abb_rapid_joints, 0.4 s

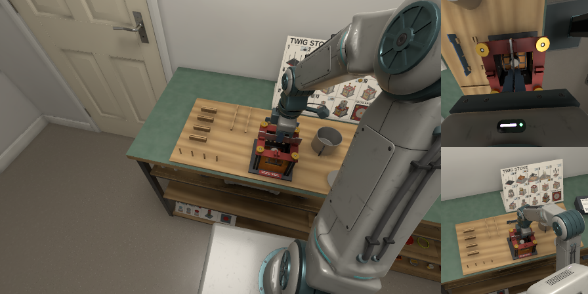R joints 4 18 15 122 -7 42 107, 463 59 148, 0 0 -100, -100 4 0, 3. Torso joints 528. Camera -5 164 709, 57 11 -81, 19 -98 0
MoveAbsJ [4.4,17.7,14.5,121.6,-6.6,41.5,106.6], vmax, fine, tool0;
g_MoveTo 2.7;
Set_torso [528.1];

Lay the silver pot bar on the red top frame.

MoveAbsJ [4.2,18.0,14.4,121.8,-6.8,40.9,106.8], vmax, fine, tool0;
g_MoveTo 3.3;
